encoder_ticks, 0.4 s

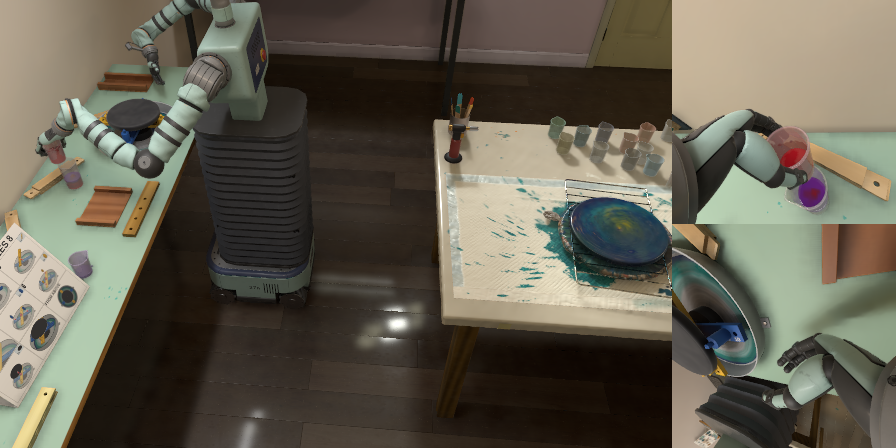R joints 63 64 -86 71 -66 100 -154, 402 -246 108, -57 82 4, -4 1 -100, 37, tips 12 14 105, 18 64 105, 3 64 105. L joints 32 44 -8 101 61 -96 95, 571 319 169, 20 -35 -91, -82 -58 4, 48, tips 12 -10 104, 18 -70 105, 4 -70 105. Torso joints 282. Base. Camera -500 1793 1376, 6 -70 -71, -100 -9 0
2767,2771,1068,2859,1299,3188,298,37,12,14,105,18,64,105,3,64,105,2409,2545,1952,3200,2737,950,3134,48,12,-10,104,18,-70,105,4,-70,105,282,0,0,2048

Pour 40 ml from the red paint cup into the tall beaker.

2768,2771,1068,2858,1299,3188,298,37,12,14,105,18,64,105,3,64,105,2386,2557,1995,3187,2685,875,3288,33,14,-31,101,17,-56,103,4,-63,104,282,0,0,2048
